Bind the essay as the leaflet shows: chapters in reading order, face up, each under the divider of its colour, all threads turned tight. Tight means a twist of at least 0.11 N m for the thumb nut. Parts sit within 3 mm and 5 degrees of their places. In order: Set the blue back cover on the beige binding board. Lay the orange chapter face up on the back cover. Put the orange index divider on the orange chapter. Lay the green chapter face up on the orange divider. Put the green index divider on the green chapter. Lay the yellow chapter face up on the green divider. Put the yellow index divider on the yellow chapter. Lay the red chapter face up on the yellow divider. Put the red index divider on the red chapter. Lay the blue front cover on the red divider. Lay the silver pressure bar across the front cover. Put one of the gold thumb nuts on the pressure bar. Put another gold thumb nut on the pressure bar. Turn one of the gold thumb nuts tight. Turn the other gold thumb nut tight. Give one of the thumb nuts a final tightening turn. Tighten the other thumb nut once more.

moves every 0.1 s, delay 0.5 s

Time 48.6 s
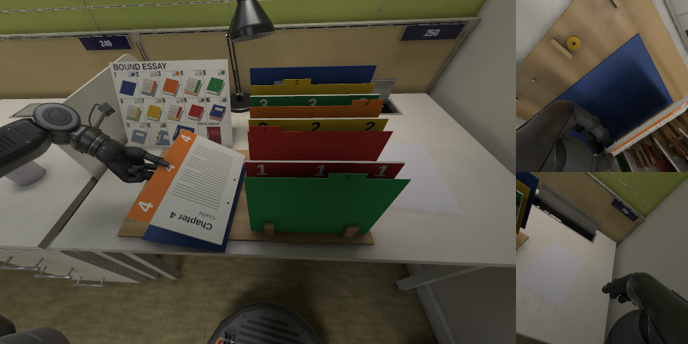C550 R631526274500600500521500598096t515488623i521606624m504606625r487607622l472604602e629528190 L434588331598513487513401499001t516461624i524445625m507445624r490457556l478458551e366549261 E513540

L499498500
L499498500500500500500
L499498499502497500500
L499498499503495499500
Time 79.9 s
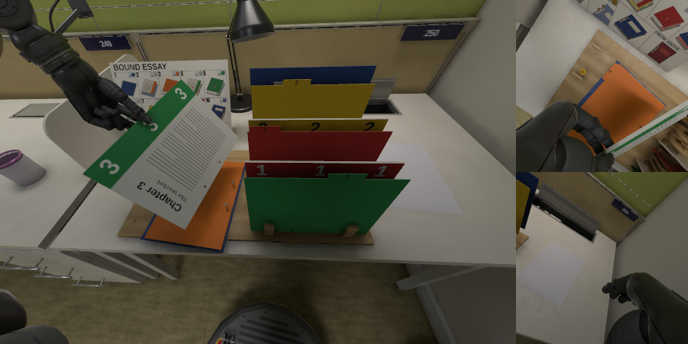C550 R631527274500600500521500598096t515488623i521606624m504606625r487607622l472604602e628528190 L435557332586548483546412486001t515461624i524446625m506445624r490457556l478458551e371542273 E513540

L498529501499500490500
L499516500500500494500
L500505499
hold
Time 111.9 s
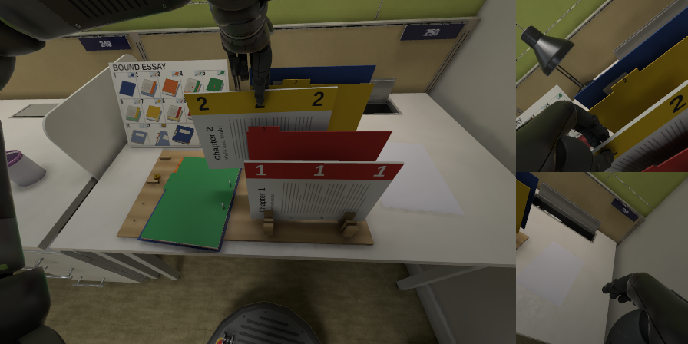C550 R631527274500600500521500598096t515488623i521606624m504606625r487607622l472604602e628527190 L485545338501600500496500400000t516459623i523444624m506444624r490457556l478458551e407510297 E513540

L461502500491488494500
L476503499489484491500
L485505498486481489500
L488505497485479488500
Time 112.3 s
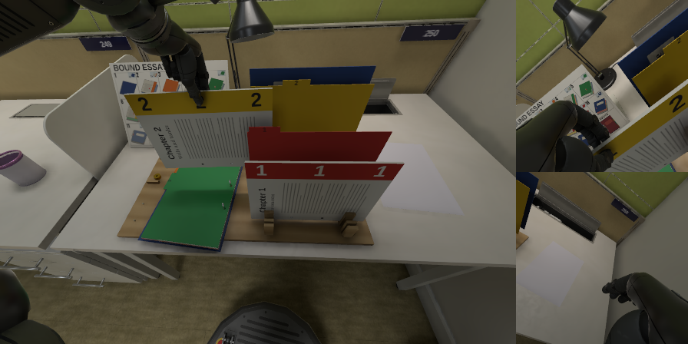C550 R631527274500600500521500598096t515488623i521606624m504606625r487607622l472604602e628528190 L457545339502600499498499400000t516459623i523444624m506444624r490457556l478458551e385521285 E513540

L489505496485479488500
L489505495485479488500
L489505495485479488500
L489506496485478488500
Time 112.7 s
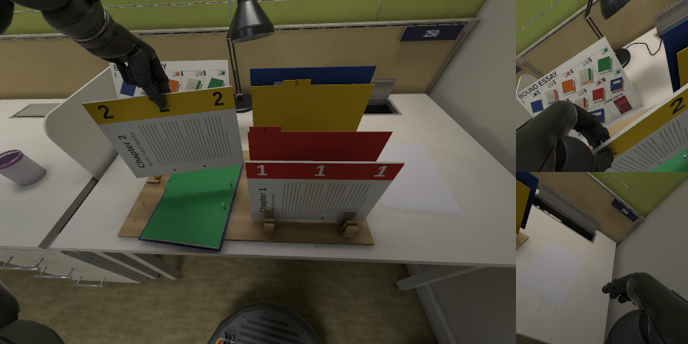C550 R631527274500600500521500598096t515488623i521606624m504606625r487607622l472604602e628528190 L444547338516598485518482403000t516459623i523444624m506445624r490457556l478458551e380526281 E513540

L489506495485479488500
L489506495485479487500t501484494m500506498e492507491
L489506494485479488500
L489506494485479488500
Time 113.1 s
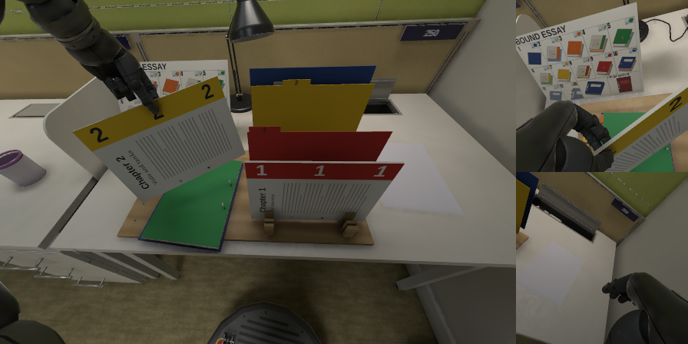C550 R631527274500600500521500598096t515488623i521606624m504606625r487607622l472604602e628528190 L441549336537589474538460417000t516460623i523444624m506445624r490457556l478458551e378529280 E513540

L489507494485479487500
L490507494485480487500t501482492i499506498
L490510493486481487500
L491514494487484487500
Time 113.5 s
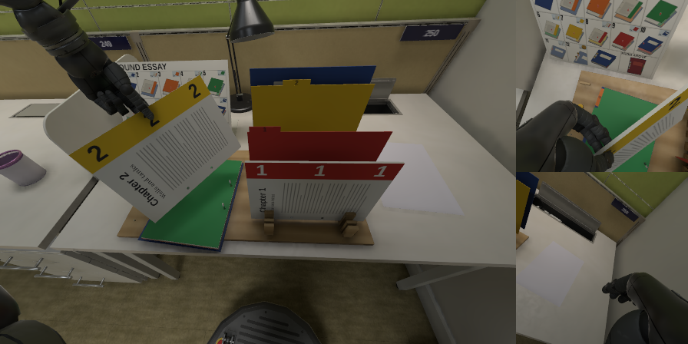C550 R631527274500600500521500598096t515488623i521606624m504606625r487607622l472604602e628528190 L438552334561574472551436443001t516460624i523444624m507445624r490457556l478458551e375532277 E513540

L493523496490488486500
L495532498492493486500
L496539499495497485500
L497542499497499485500
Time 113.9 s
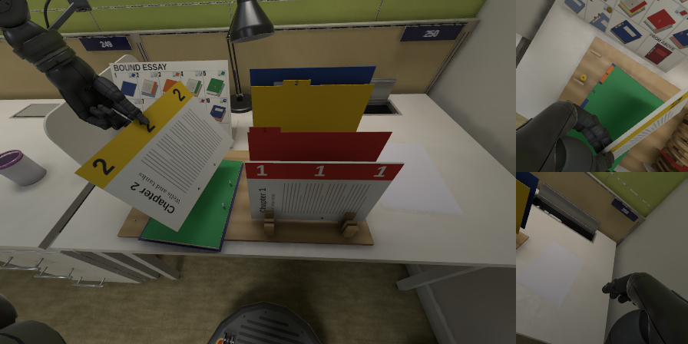C550 R631527274500600500521500598096t515488623i521606624m504606625r487607622l472604602e628528190 L435555332581555480550417476001t516461624i523444624m507445624r490457556l478458551e371538271 E513540

L498537499499500487500
L499530500499500490500
L499517500499500494500
hold
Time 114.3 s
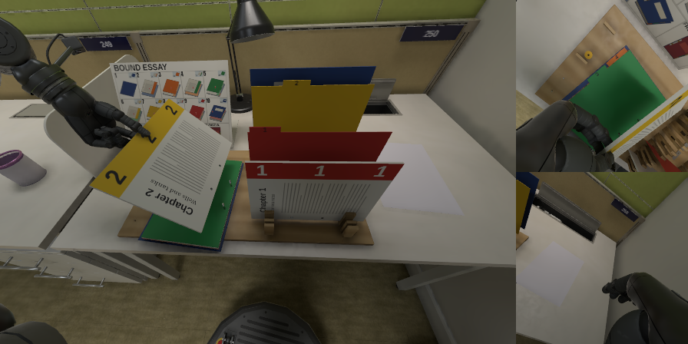C550 R631527274500600500521500598096t515488623i521606624m504606625r487607622l472604602e629528190 L432568331594532487532405496001t516461624i523444624m507444624r490457556l478458550e367545264 E513540

hold
hold
hold
L501499500500500499500
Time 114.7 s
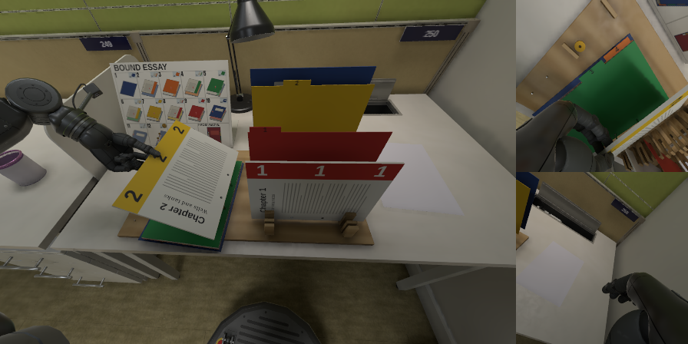C550 R631527274500600500521500598096t515488623i521606624m504606625r487607622l472604602e629528190 L432581331597518486518402498001t516461624i523444624m507444624r490457556l478458551e366549261 E513540

L502499500
hold
hold
L500498500500500499500
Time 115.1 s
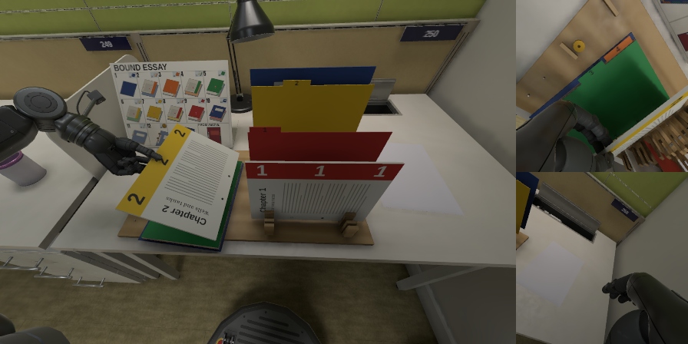C550 R631527274500600500521500598096t515488623i521606624m504606625r487607622l472604602e629528190 L432581331597518486518402498001t516461624i523444624m507444624r490457556l478458550e366549261 E513540

hold
L500500500i499505498m499507497
L499503500501500498500
L498507500501501497500
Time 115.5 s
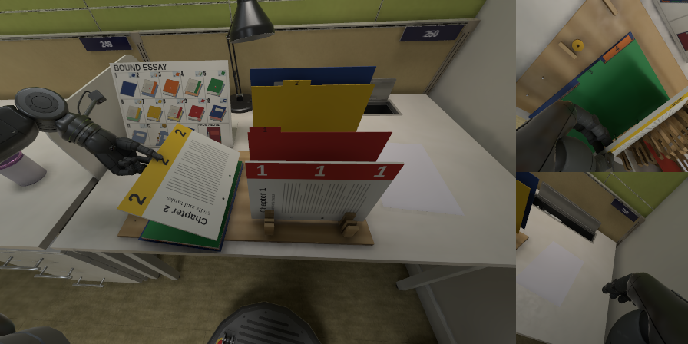C550 R631527274500600500521500598096t515488623i521606624m504606625r487607622l472604602e629528190 L432581331598518486517402498001t516461624i523444624m507444624r490457556l478458550e366549261 E513540

L497511500501501496500
L497513501502501496500
L498512501502500496500
L498509501501500496500
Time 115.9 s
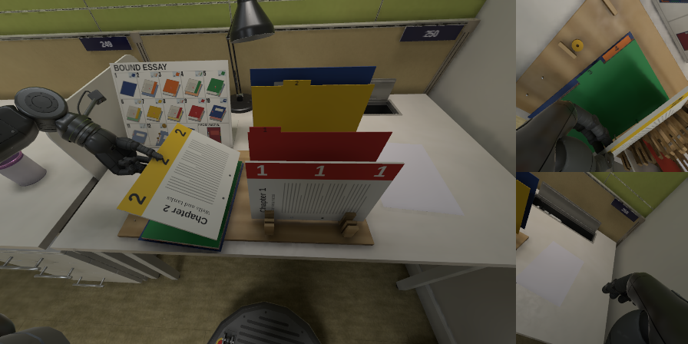C550 R631527274500600500521500598096t515488623i521606624m504606625r487607622l472604602e629528190 L432581331598517486517401497001t516461624i523444624m507444624r490457556l478458550e366549261 E513540

L498507500500501498500
L499505500
L500502500499502500500
L500500501499503500500
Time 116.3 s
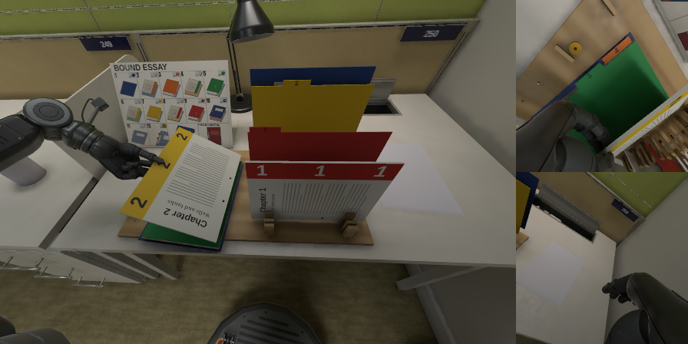C550 R631527274500600500521500598096t515488623i521606624m504606625r487607622l472604602e629528190 L431586332598513485512401495002t516461624i523444624m507444624r490457556l478458550e366550261 E513540

L500499501498504500500
L500498500498504500500
L499498500
L499498500500500500500
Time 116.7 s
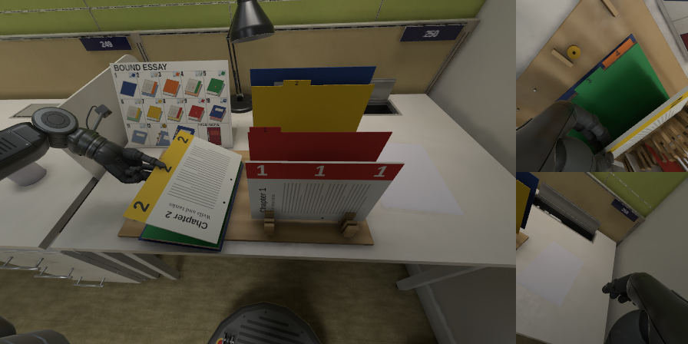C550 R631527274500600500521500598096t515488623i521606624m504606625r487607622l472604602e629528190 L431589332598511484510401495001t516460624i523444624m507444624r490457556l478458550e366550262 E513540

L499499499501498500500
L499498499502495500500
L498498499503494500500
L498498499503495500500
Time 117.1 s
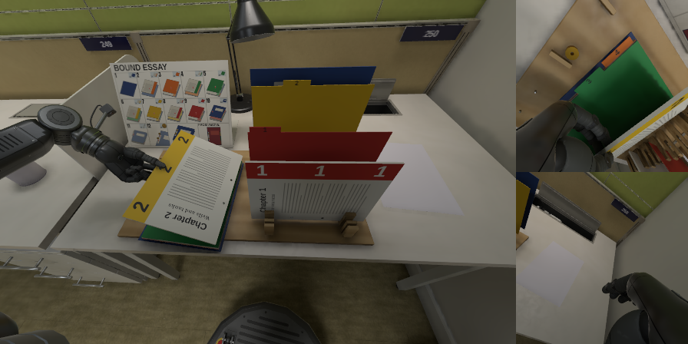C550 R631527274500600500521500598096t515488623i521606624m504606625r487607622l472604602e629528190 L430589332597511479510401496001t515460623i523444624m507444624r490457556l478458550e367549264 E513540

L498500499
L497502500500499502500
L496504501499501504500
L496506502499503505500
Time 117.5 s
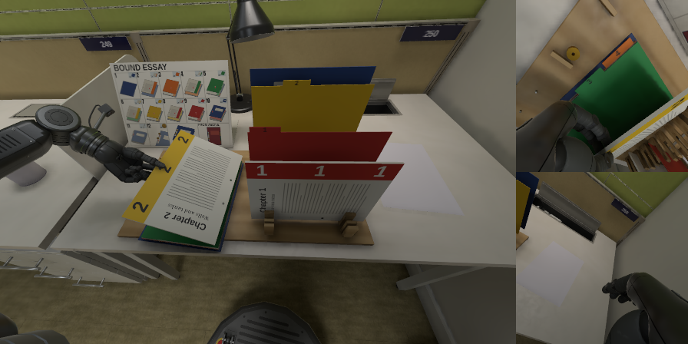C550 R631527274500600500521500598096t515488623i521606624m504606625r487607622l472604602e628528190 L430589332598512484511401495001t516460623i523444624m507444624r490457556l478458551e366550261 E513540

L495512502500503505500
L494517501501502505500
L494521500501500505500
L496521500501499505500
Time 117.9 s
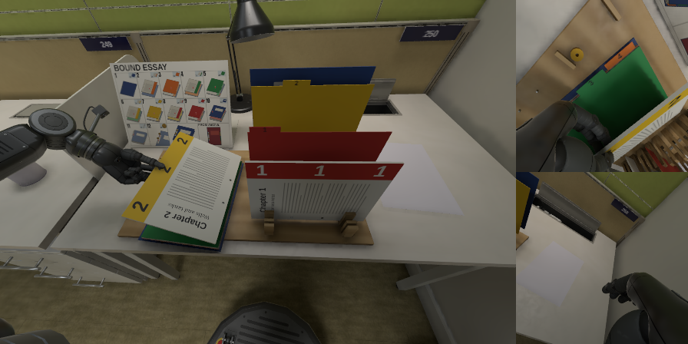C550 R631527274500600500521500598096t515488623i521606624m504606625r487607622l472604602e628528190 L429590332598515486514401494001t516460623i523443624m507444624r490457556l478458550e365550260 E513540

L498513500
L499504500
hold
L499499500
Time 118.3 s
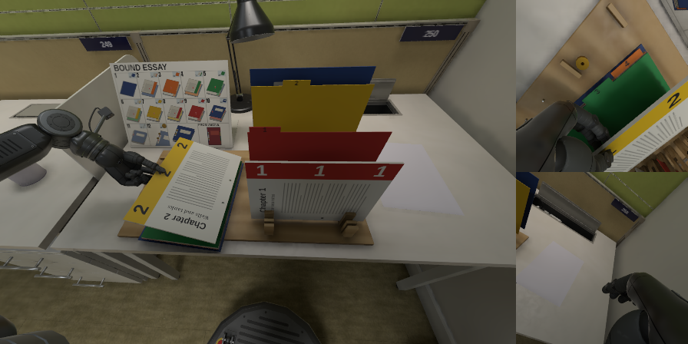C550 R631527274500600500521500598096t515488623i521606624m504606625r487607622l472604602e629528190 L427597332596523484522403492000t516459623i523443624m507444624r490457556l478458551e366550262 E513540

L499499500500500501500
L499502500500500504500
L500506499501500506500
L500509499502500509500
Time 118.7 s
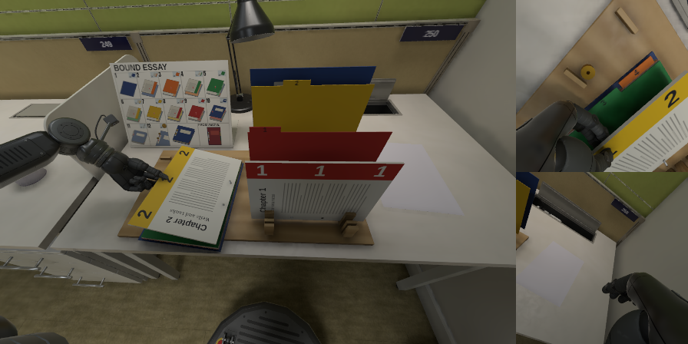C550 R631527274500600500521500598096t515488623i521606624m504606625r487607622l472604602e628528190 L427601332596525484524403492000t516458623i524442625m507444625r490457556l478458551e366550262 E513540

L500510499502500511500
L501509499502500511500t501486494m499509496
L501507500501500510500t501489496i499506498m499507497
L500503500t500497499i500502499m500503499
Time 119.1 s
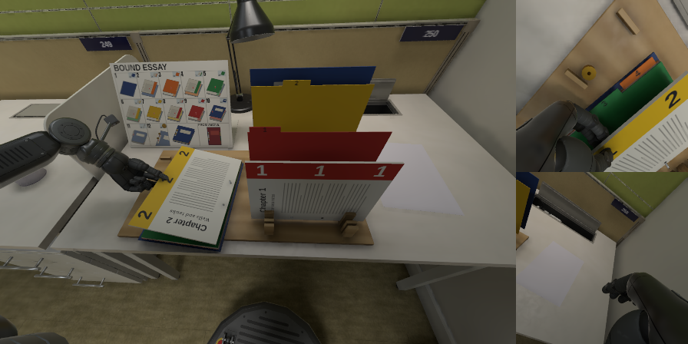C550 R631527274500600500521500598096t515488623i521606624m504606625r487607622l472604602e628528190 L427603332594530485529405492000t516458623i523442625m507444625r490457556l478458551e366550262 E513540

L499499500500500502500t500501500i500499500m500500499
Lt500502500i500499500m500499499
L498497500t500502500i500499500m500499499
L496497500t500502500i500499500
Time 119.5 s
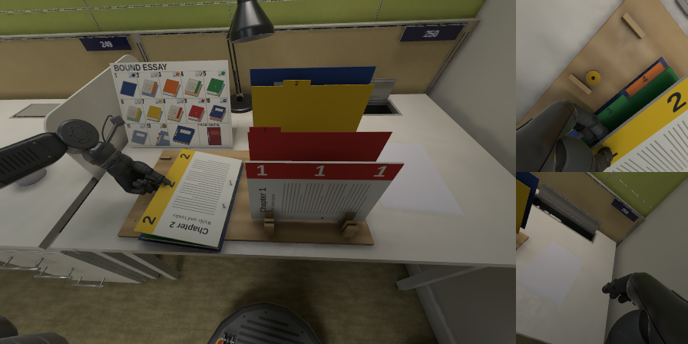C550 R631527274500600500521500598096t515488623i521606624m504606625r487607622l472604602e629528190 L426607332589543486542410490000t516457622i524442625m507443625r490457556l478458550e366550263 E513540

L494498500
L492499501
L490499501i499500499
L488499502
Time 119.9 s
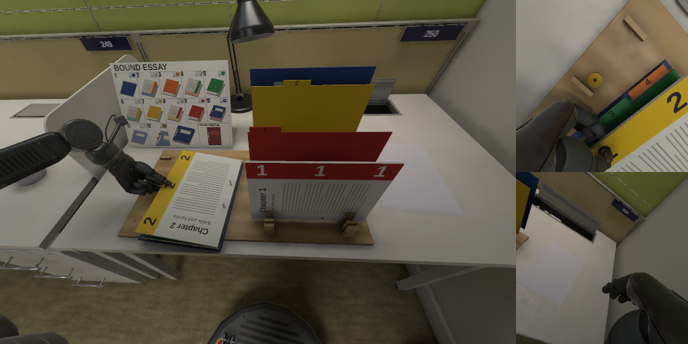C550 R631527274500600500521500598096t515488623i521606624m504606625r487607622l472604602e629528190 L426608332588546485545411490004t516459622i524440625m507441625r490457556l478458550e366550263 E513540

L487499501
L492499501i500501500
Lt500503501m500499500r500502502l500501501
Lt500505501r500502506l501502505
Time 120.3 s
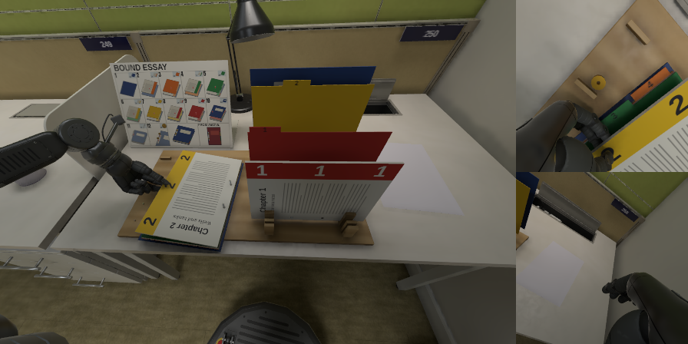C550 R631527274500600500521500598096t515488623i521606624m504606625r487607622l472604602e629528190 L423607333588546486545411490007t516461622i524439625m507440625r490457556l478458550e366550263 E513540

Lr500500505l500502504
Lt499504501i501500501r500500503l500500504
Lr500500502l500501504
Lr500500502l501501504
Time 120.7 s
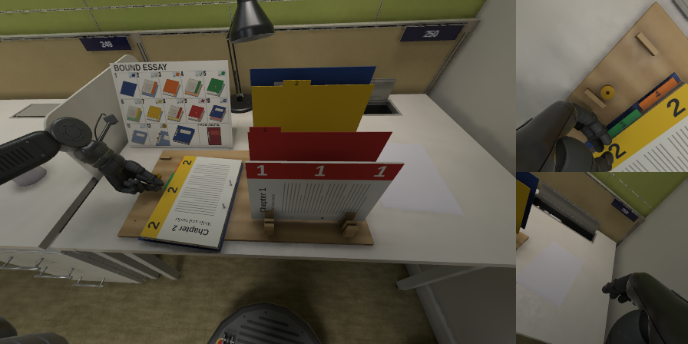C550 R631527274500600500521500598096t515488623i521606624m504606625r487607622l472604602e629528190 L419607333588546485545411490006t516461622i523439624m507441625r490457556l478458551e366550262 E513540

L499500500r500500502
Lr500500502
Lr500500502l500500501
hold
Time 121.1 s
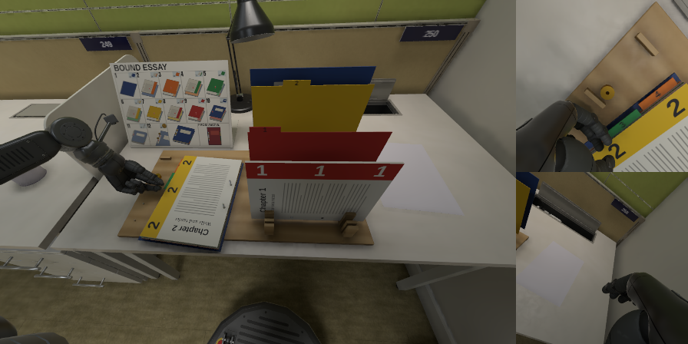C550 R631527274500600500521500598096t515488623i521606624m504606625r487607622l472604602e629528190 L419607333588546485545411490012t515466624i524439625m507439625r490459561l478460556e366550262 E513540

Lr500501501
L499492501t500501500i500499500m499499500r500501501
L498479501501500501500
L500467504503502504500i500498500m500499500
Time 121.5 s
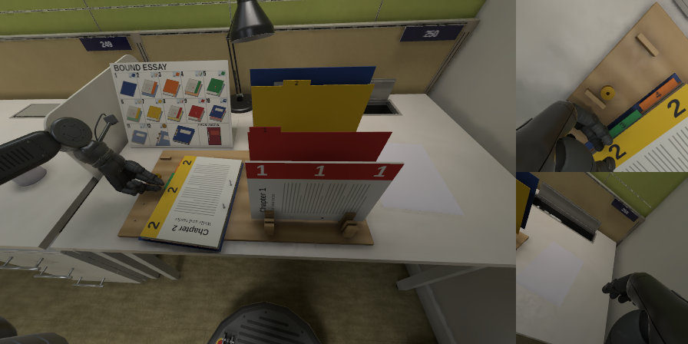C550 R631527274500600500521500598096t515488623i521606624m504606625r487607622l472604602e629528190 L419608333588546485545411490013t515467624i524439626m507439625r490459565l479461559e366550262 E513540

L505460507506505508500t500501500
L515459511510507513500
L524461515514509518500
L530464518516511521500e512483529
L533464519517513523500e517478533
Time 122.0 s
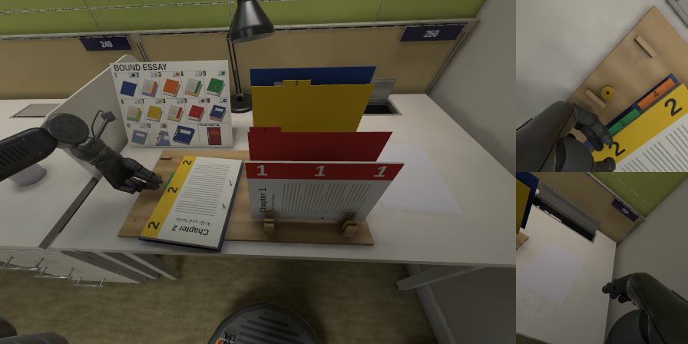C550 R631527274500600500521500598096t515488623i521606624m504606625r487607622l472604602e629528190 L419600334586549486547413487015t515468624i524438626m506438625r490460566l478461560e366550262 E513540

L533465518518513523500
L533466517518512523500
L533466517518512522500
L533467517518512522500
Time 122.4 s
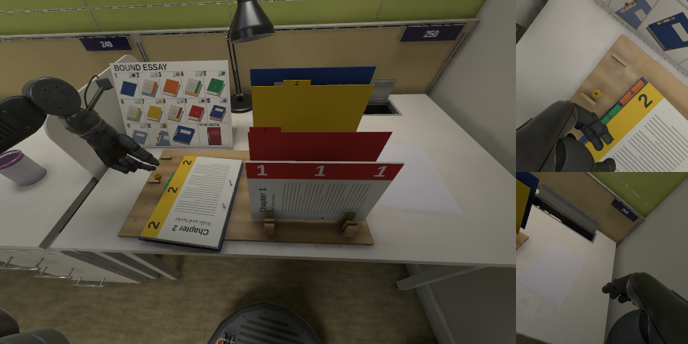C550 R631527274500600500521500598096t515488623i521606624m504606625r487607622l472604602e629528190 L427584340569571487564431465016t515469624i524437626m507438625r490460566l478461560e370545270 E513540

L533468516518512523500e531473526
L533467516518512523500e535471524
L533468516518512523500e534473520
L533468516518512523500
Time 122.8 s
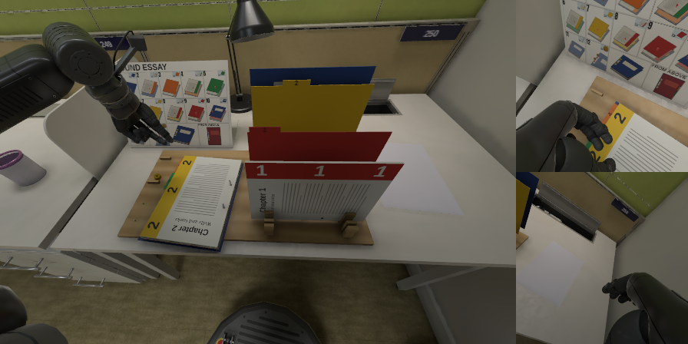C550 R631527274500600500521500598096t515488623i521606624m504606625r487607622l472604602e628528190 L438572347542590496572464441016t515469624i524437626m507438625r490460566l478461560e379535284 E513540

L532470515518512522500
L532470515518512522500
L536474513515513519500e533481509
L542479510511514514500e531483507
